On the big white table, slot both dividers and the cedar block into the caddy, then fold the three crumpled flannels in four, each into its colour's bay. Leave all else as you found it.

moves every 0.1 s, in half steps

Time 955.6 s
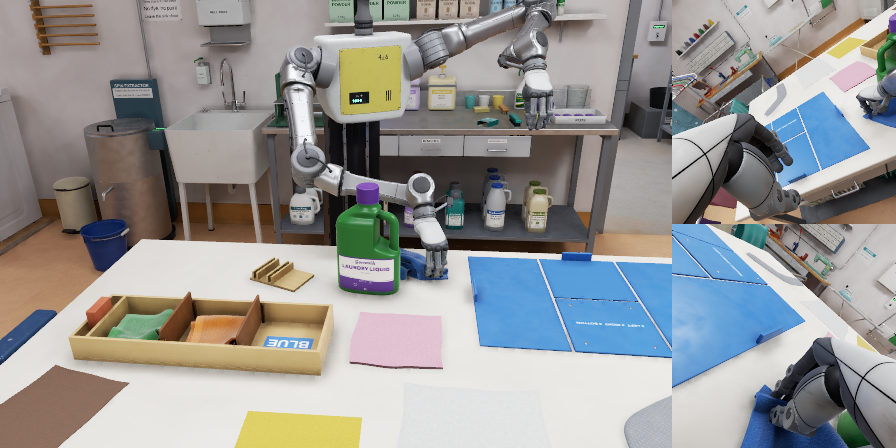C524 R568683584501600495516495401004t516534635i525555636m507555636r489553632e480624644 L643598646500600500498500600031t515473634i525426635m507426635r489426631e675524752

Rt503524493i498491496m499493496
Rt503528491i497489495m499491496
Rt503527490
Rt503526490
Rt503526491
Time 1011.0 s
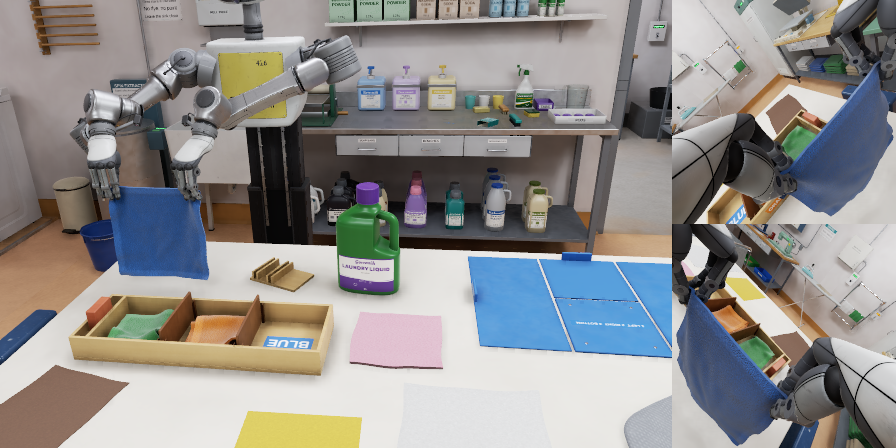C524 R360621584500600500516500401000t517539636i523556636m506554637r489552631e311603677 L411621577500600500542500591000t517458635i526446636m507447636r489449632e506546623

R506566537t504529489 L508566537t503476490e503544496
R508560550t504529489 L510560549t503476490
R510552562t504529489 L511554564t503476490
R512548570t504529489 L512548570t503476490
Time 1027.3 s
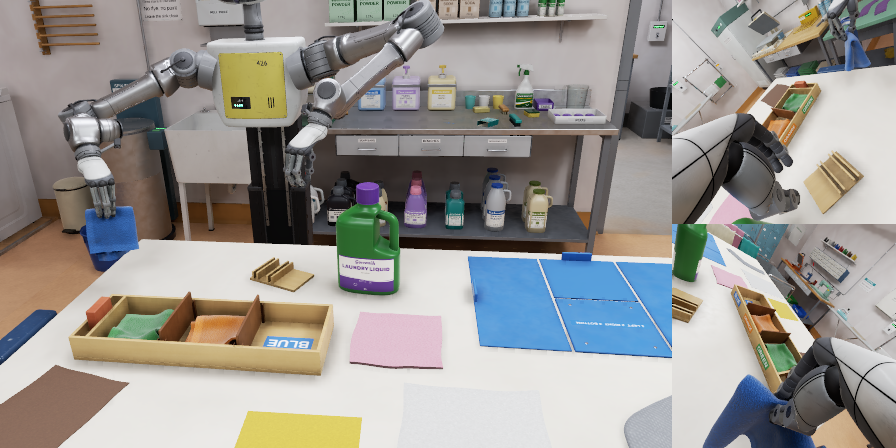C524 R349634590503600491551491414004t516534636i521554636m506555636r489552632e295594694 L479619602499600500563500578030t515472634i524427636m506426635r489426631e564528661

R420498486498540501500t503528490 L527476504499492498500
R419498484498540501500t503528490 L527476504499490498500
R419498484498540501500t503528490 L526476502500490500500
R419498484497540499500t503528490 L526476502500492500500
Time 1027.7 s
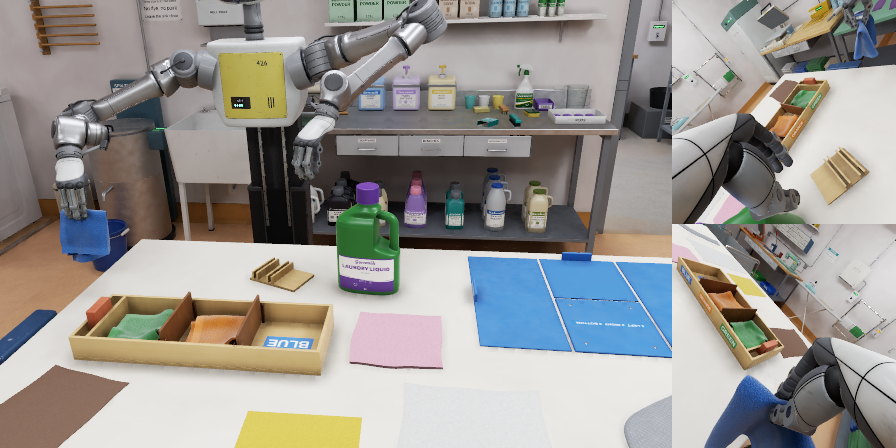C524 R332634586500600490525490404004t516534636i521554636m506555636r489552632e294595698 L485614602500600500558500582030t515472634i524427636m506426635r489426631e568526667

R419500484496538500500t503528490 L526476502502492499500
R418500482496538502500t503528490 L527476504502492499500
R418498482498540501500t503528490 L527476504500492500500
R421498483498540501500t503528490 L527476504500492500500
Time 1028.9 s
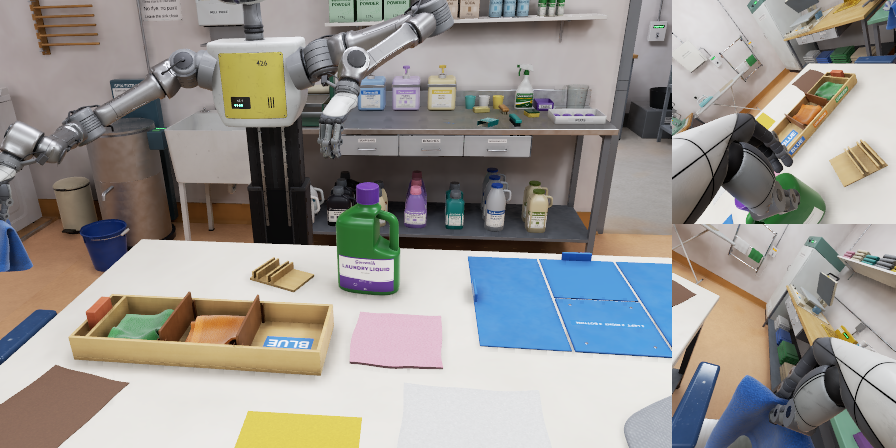C524 R281634575493599489445487418004t516534636i521554636m506554636r489552632e300599690 L501600602499600500542500591030t515472634i524427636m506426635r489426631e576524683

R438498485498530501500t503528490 L522480502500492500500
R457496491499522503500t503528490 L515486503
R476498497499514503500t503528490 L509492504
Rt503528490
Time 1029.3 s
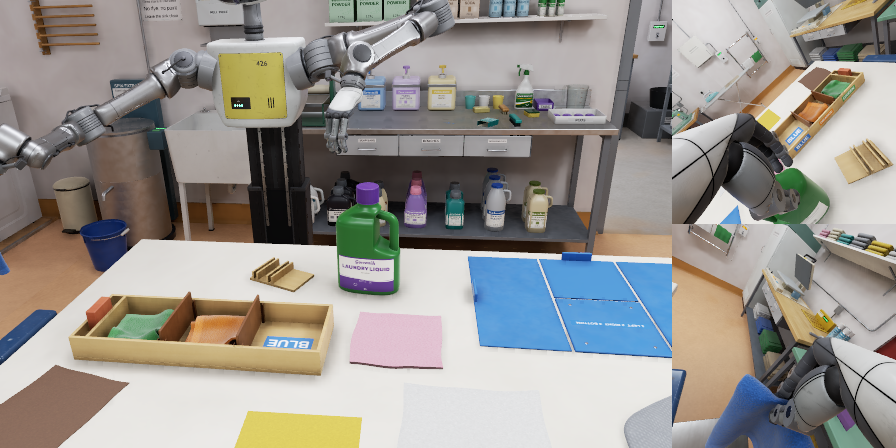C524 R270634572491599490432486428004t516534636i521554636m506554636r489552632e302597684 L504598602499600500539500592030t515472634i524427636m506426635r489426631e577524687

Rt503528490
R501498502t503528490
Rt503528490 L501498502
Rt503528490
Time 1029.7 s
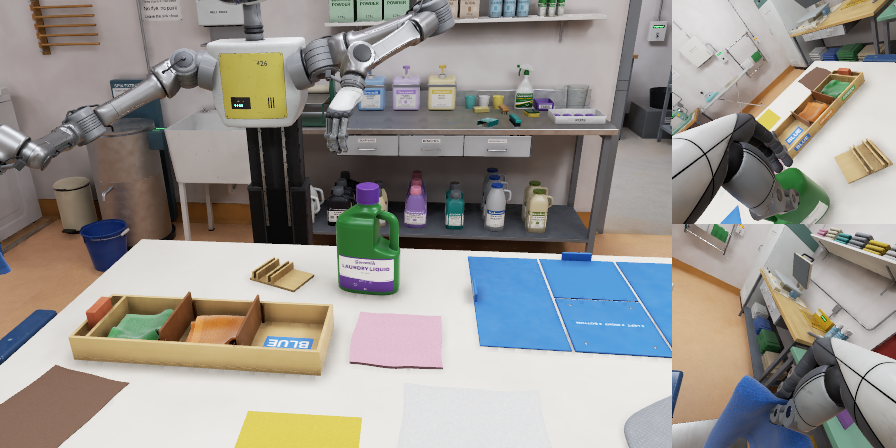C524 R270634572490599490431486429004t516534636i521554636m506554636r489552632e302597684 L504597602500600500539500592030t515472634i524427636m506426635r489426631e577524687

Rt503528490
Rt503528490 L499498503500498500500 B501501501
Rt503528490 B504506509
Rt503528490 B509514521
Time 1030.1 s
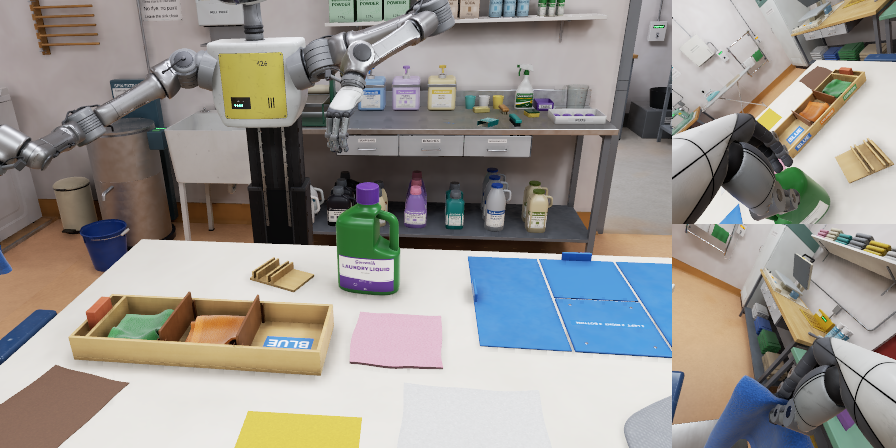C524 R272634570491599490432486428004t516534636i521554636m506554636r489552632e304597682 L505597603500600500538500593030t515472634i524427636m506426635r489426631e578524687

Rt503528490 B515523535
Rt503528490 B520531548
Rt503528490m500492496 B525539559
Rt503528490 B528545568
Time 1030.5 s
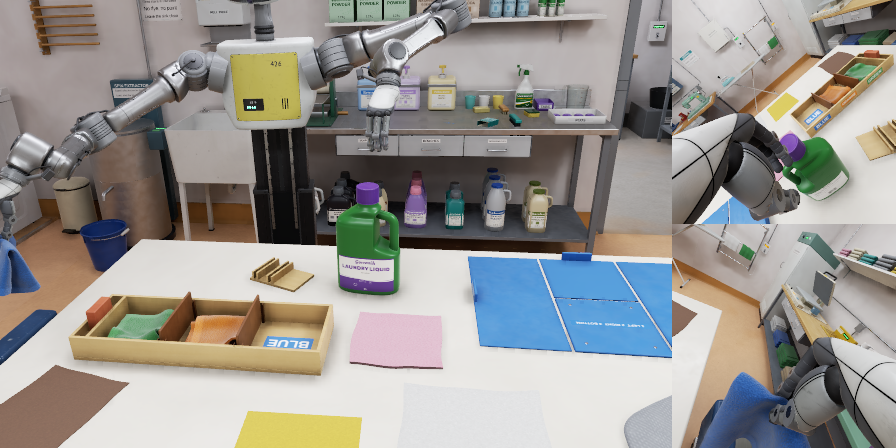C524 R307635541492599489442486420004t516534636i520555636m506554636r489552632e324597656 L535598603500600500525500597030t515472634i524427636m506426635r489426631e596524696

Rt503528490 B530550575
Rt503528490 B531552579
Rt503528490 B532553580
Rt503528490 B531552578
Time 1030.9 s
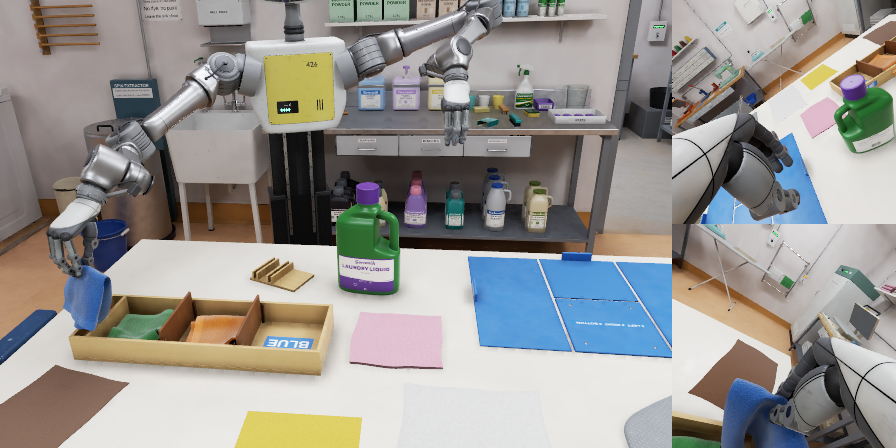C524 R376634503494599487461486409004t516534636i520555636m506554636r489552632e366597620 L584597613500600500504500600030t515472634i524427636m506426635r489426631e623524718

Rt503528490 B529550574
Rt503528490 B527545567
Rt503528490 B524539559
Rt503527490 B520531548
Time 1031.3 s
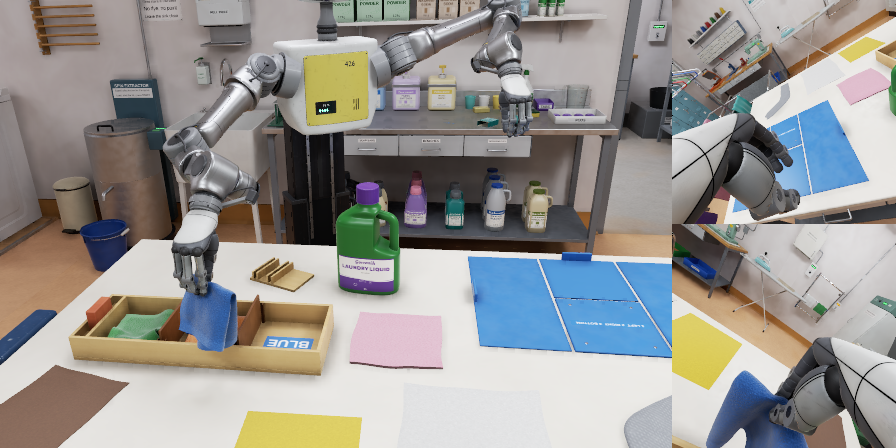C524 R444634483497599486479486403004t516535635i520555636m506554636r489552632e411597595 L627598632499600500484500599030t515472634i524427636m506426635r489426631e643524742

Rt503527490i501484493 B515522535
Rt503527490 B509514522
Rt503527490
Rt503527491i496485494
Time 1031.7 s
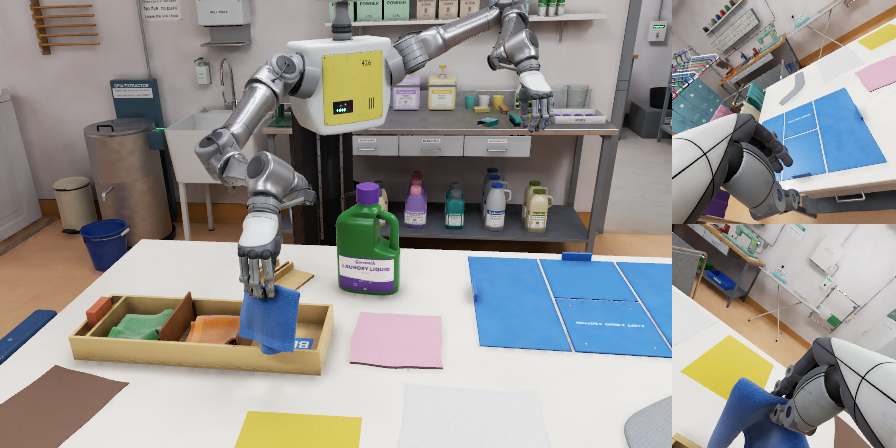C524 R469634479497599486486486402003t516535635i526554636m506555636r489552632e428597588 L640598641499600500477500597030t515472634i524427636m506426635r489426631e649524752

Rt503527490
Rt503527491 L498498502
Rt503527490
Rt503528490
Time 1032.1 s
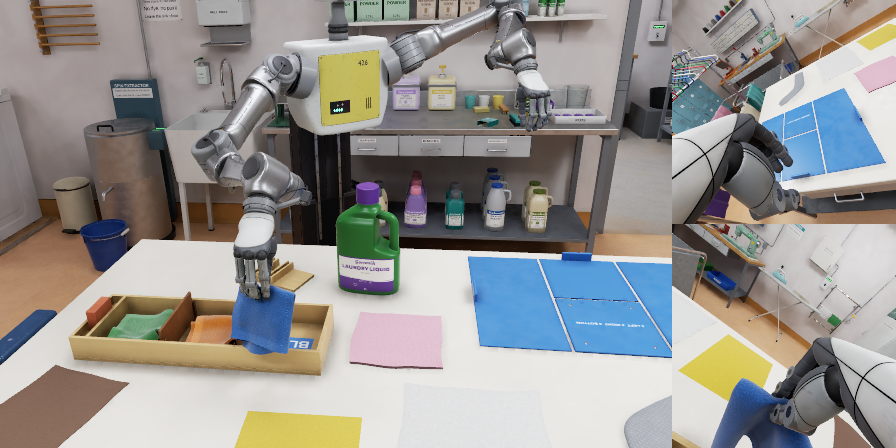C524 R467634479498599486486486402003t516535635i524554636m506555636r489552632e428597588 L639597641500600500477500597030t515472634i524427636m506426635r489426631e649524751

Rt503528490
Rt503528490
Rt503528490
Rt503528490
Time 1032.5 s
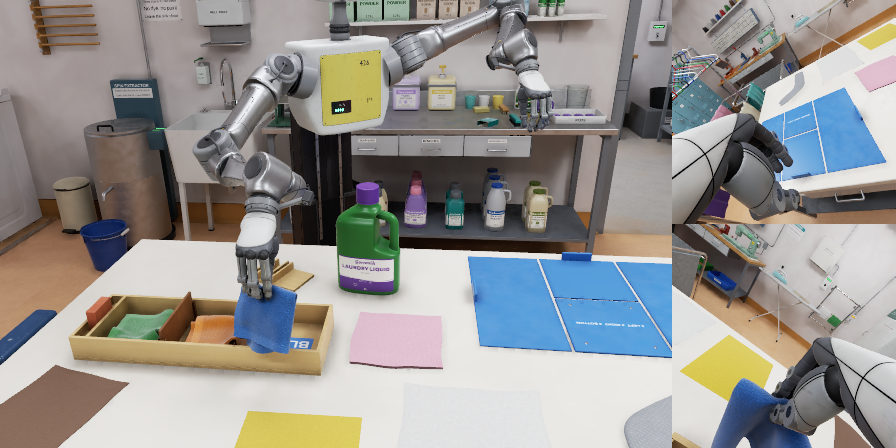C524 R467634479498599486486486402003t516535635i524554636m506555636r489552632e428597589 L639597641499600500477500597030t515472634i524427636m506426635r489426631e649524751

Rt503528490
Rt503528490
Rt503528490
Rt503528490
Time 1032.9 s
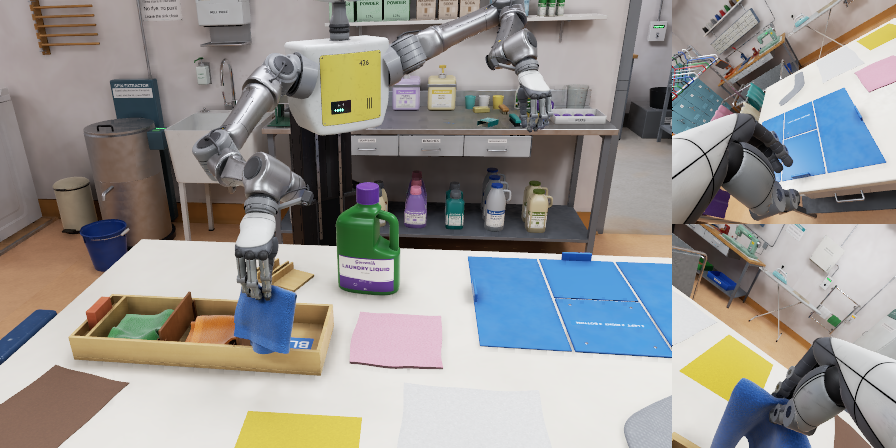C524 R467634479498599486486486402003t516535635i524554636m506555636r489552632e428597588 L639597641500600500477500597030t515472634i524427636m506426635r489426631e649524751

Rt503528490
Rt503528490
Rt503528490
Rt503528490
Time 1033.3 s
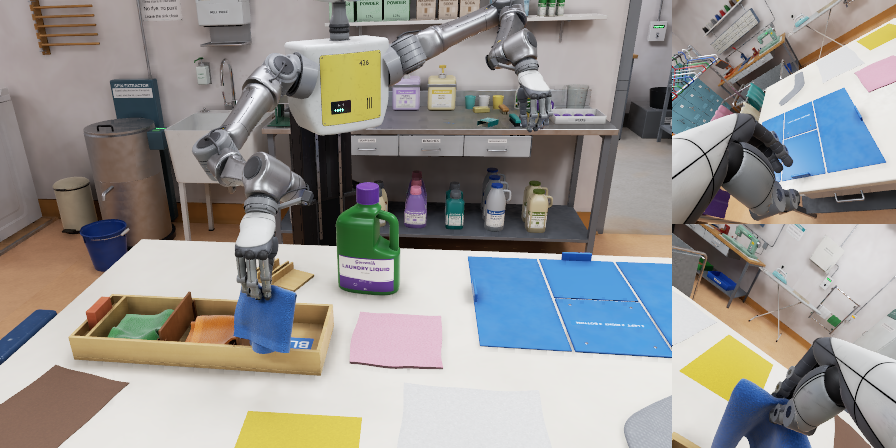C524 R467634479498599486486486402003t516535635i524554636m506555636r489552632e428597588 L639597641500600500477500597030t515472634i524427636m506426635r489426631e649524751

Rt503528490
Rt503528490
Rt503528490
R500500502t503528490
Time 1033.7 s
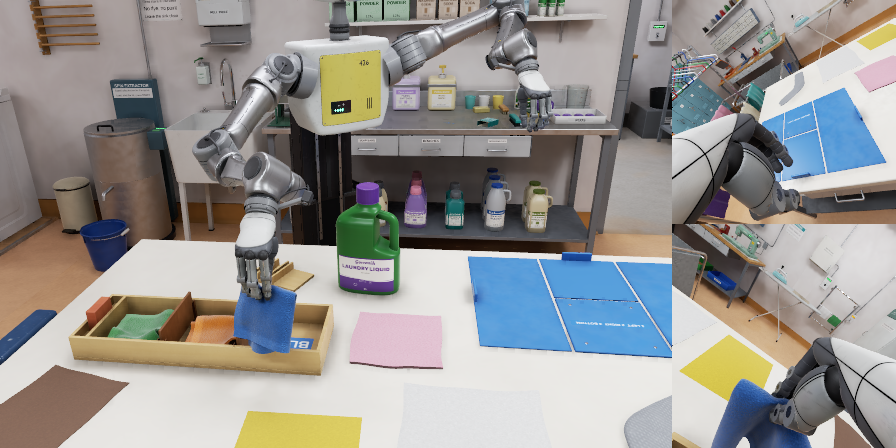C524 R467634479498599486486486402003t516535635i524554636m506555636r489552632e428597588 L639597641500600500477500597030t515472634i524427636m506426635r489426631e649524751

R499508496t503528490
R496518485t503528490
R496536473t503528490
R495550467t503528490
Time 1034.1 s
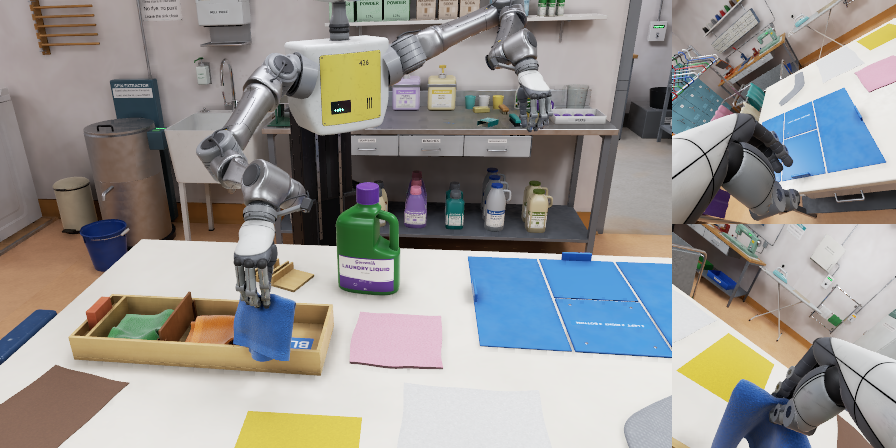C524 R467639475498599486486486402003t516535635i524554636m506555636r489552632e432598587 L639597641500600500477500597030t515472634i524427636m506426635r489426631e649524751

R496562471498500500500t503528490
R498566486496500501500t503528490
R501566510492500501500t503528490
R503560535490500501500t503528490
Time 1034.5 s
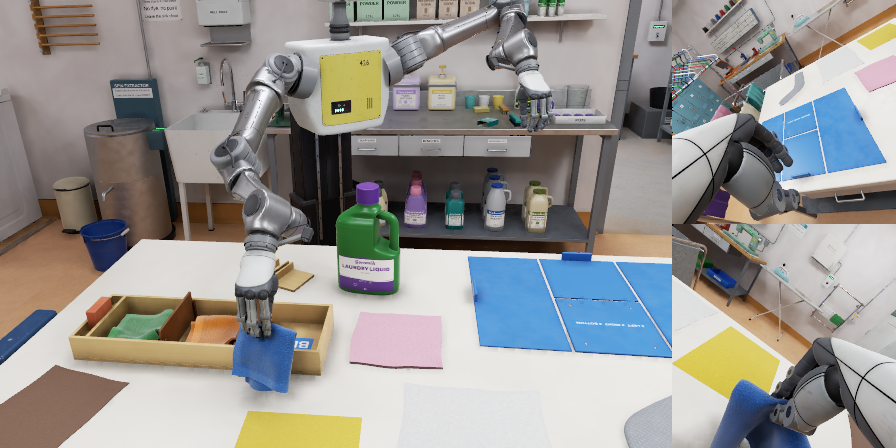C524 R467652472498599484486484402003t516535635i524554636m506555636r489552632e438602588 L639598640500600500477500597030t515472634i524427636m506426635r489426631e649524751

R504550557490500501500t503528490
R508536570490500501500t503528490
R509530578490500501500t503527490e447542545
R511528580492500501500t503527490
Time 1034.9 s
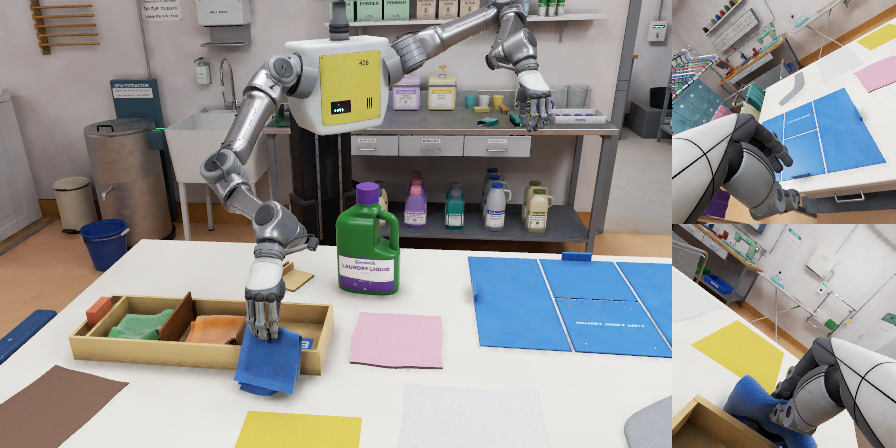C524 R468660482497597478487478403003t516535635i524554636m506555636r489552632e427613597 L639597641500600500477500597030t515472634i524427636m506426635r489426631e649524751

R509530576t503527490
R510532572498500500500t503527490
R509532568t503527490
R509532566502500500500t503527490
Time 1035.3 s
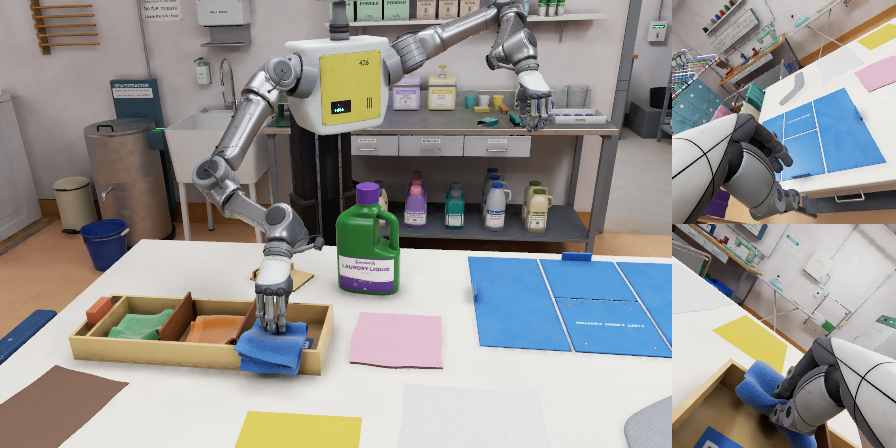C524 R470667499497596474487474404003t516535635i524554636m506555636r489552632e420620606 L639597641499600500477500597030t515472634i524427636m506426635r489426631e649524751

R508532560506500499500t503527490
R506530555508500499500t503527490
R505528551508500499500t503527490e490510515
R507524548510500499500t503527490
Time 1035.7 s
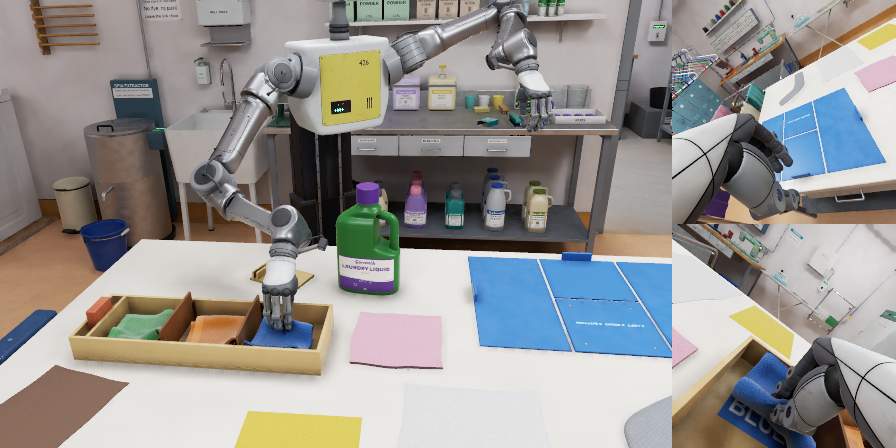C524 R472674511497598478487478403003t516535635i524554636m506555636r489552632e416624612 L639597641499600500477500597030t515472634i524427636m506426635r489426631e649524751

R504520541510500497500t503527490
R503516533510500497500t503528491
R503512525508500499500t503528491
R502508516508500499500t503528490
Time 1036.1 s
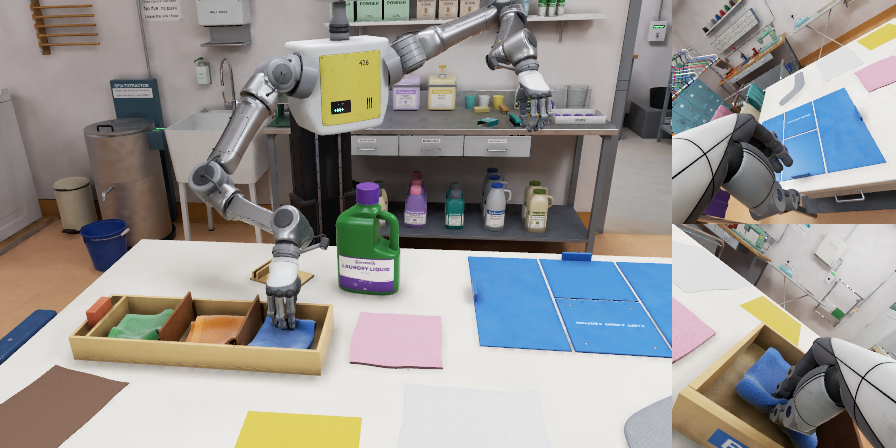C524 R473678518498599484486484402004t516535636i524554636m506555636r489552632e415625614 L639597641500600500477500597030t515472634i524427636m506426635r489426631e649524751

Rt503528490
Rt503528490m500491496
Rt503528490
Rt503528490
Rt503527490m499492496
Rt502518494i500495498m500500498r500507500
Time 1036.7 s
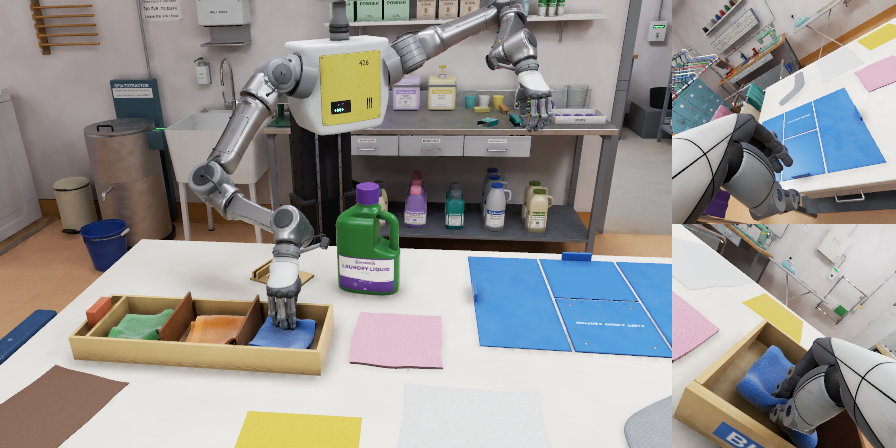C524 R473678519498599487486486402004t516534636i524554636m507555636r489552632e415625614 L639597641500600500477500597030t515472634i524427636m506426635r489426631e649524751

Rt500502497i501511501m500512499r500519502
Rt499492499i500519501m500522501r500520500
Rt498490499i500520499m500518499
R498498502t498489500i499518498m500513499r500508498
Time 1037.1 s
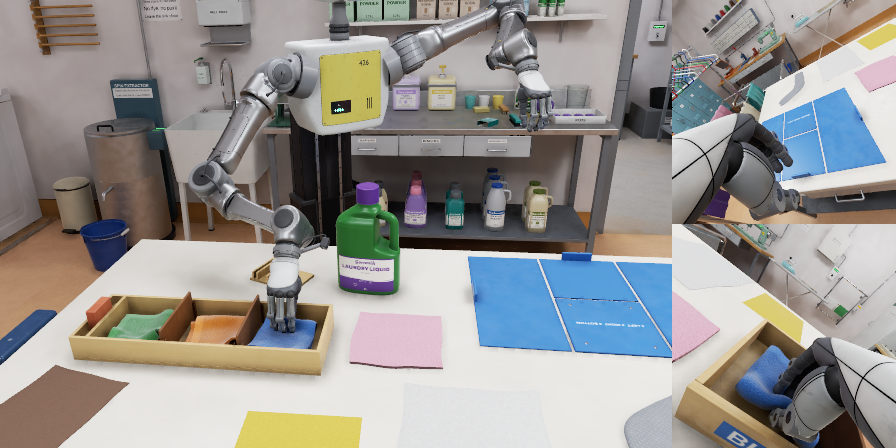C524 R473678519498599487486487402026t515529634i525570636m506573636r489571632e415625614 L639597641500600500477500597030t515472634i524427636m506426635r489426631e649524751

Rt499496500i500508499m500503499r500505499
Ri500501500r500504500
hold
Rm500499500
